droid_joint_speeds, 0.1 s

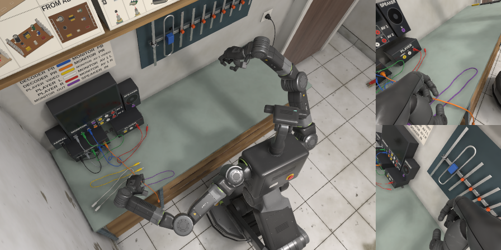R joints 149 0 -71 45 -83 99 -155, 501 58 527, 0 0 -100, 87 50 0, 8, tips 18 31 106, 18 64 108, 7 43 74, -10 40 66, -22 39 60. L joints 131 113 -105 74 118 -93 -53, 268 623 76, -15 -30 -94, -91 42 1, 8, tips 17 -30 106, 18 -63 107, 6 -43 74, -10 -40 66, -21 -39 60. Torso joints 136. Base. Camera -143 668 1604, 37 -25 -89, -45 -89 6

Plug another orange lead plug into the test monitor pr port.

[0.01, 0.00, 0.00, -0.01, 0.00, 0.00, 0.00, 0.91, 0.000, 0.000, 0.000, 0.000, 0.000, 0.000, 0.000, 0.000, 0.000, 0.000, 0.000, 0.000, 0.000, 0.000, 0.000, 0.00, 0.09, -0.27, 0.21, -0.08, 0.16, -0.32, 0.91, 0.000, 0.000, 0.000, 0.000, 0.000, 0.000, 0.000, 0.000, 0.000, 0.000, 0.000, 0.000, 0.000, 0.000, 0.000, -0.001, 0.000, 0.000, 0.00]
